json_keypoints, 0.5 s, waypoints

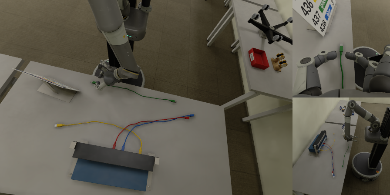R 382 -56 62, -6 -72 -70, -100 7 1, 22, tips 0 -24 158, 30 124 157, 0 22 160, -30 125 157. Base. Camera 801 163 820, -42 12 -90, -11 98 18
{"arm": {"points": [389.5, 30.3, 145.8, 403.4, -57.1, 62.0, 361.1, -54.1, 62.6], "thumb": [0.0, -24.2, 158.0], "index": [30.3, 124.4, 157.0], "middle": [0.0, 21.6, 159.9], "ring": [-30.3, 124.8, 156.9]}, "base": [0.0, 0.0, 0.000]}

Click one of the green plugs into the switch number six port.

{"arm": {"points": [389.8, 11.2, 120.6, 397.6, -75.9, 35.8, 355.9, -72.8, 39.2], "thumb": [0.0, -24.1, 157.9], "index": [30.3, 124.3, 157.4], "middle": [0.0, 21.9, 159.9], "ring": [-30.3, 124.3, 157.2]}, "base": [0.2, 0.0, 0.000]}
